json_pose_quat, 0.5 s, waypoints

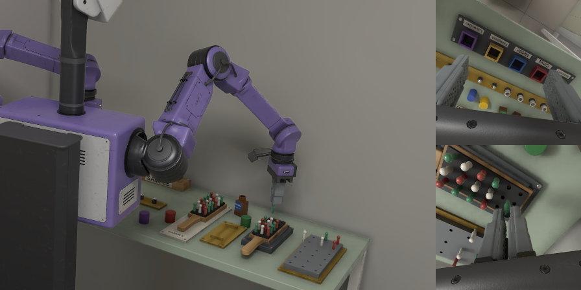R 468 -462 114, 1 -1 -100, 86 52 0, 9. L 338 121 232, 0 0 -100, -13 99 0, 94. Base. Camera -1308 -760 847, 92 26 -31, 30 -95 10
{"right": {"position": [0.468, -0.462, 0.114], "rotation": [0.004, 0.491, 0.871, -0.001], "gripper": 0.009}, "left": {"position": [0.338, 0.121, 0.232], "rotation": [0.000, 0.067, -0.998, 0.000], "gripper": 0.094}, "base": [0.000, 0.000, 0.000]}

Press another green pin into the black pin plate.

{"right": {"position": [0.467, -0.452, 0.099], "rotation": [0.001, 0.491, 0.871, 0.001], "gripper": 0.000}}
